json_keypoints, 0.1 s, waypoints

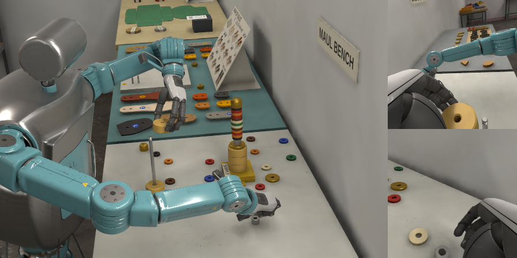R 675 -15 29, -23 44 -87, 87 49 2, 24, tips 16 20 106, 17 73 107, 6 43 74. L 408 72 251, -33 -37 -87, -74 67 0, 47, tips 15 -15 124, 21 -77 125, 4 -76 125. Base. Camera 844 -1277 902, -23 87 -43, 97 23 -5
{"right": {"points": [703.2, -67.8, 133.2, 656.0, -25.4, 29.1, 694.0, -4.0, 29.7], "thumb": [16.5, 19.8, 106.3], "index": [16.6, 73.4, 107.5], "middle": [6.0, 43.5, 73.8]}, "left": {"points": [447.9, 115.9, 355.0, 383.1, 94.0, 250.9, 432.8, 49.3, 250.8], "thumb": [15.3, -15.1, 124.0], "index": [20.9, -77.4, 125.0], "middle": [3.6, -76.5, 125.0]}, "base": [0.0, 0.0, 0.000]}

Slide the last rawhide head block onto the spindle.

{"right": {"points": [702.6, -68.3, 134.6, 655.5, -25.8, 30.4, 693.4, -4.4, 31.1], "thumb": [16.2, 19.5, 106.2], "index": [16.6, 74.2, 107.2], "middle": [5.9, 43.7, 72.9]}, "left": {"points": [442.0, 109.8, 354.9, 382.4, 82.8, 250.8, 422.2, 47.4, 250.8], "thumb": [16.4, -31.5, 121.8], "index": [20.3, -65.3, 123.1], "middle": [4.1, -70.6, 123.8]}, "base": [0.5, -0.1, 0.000]}
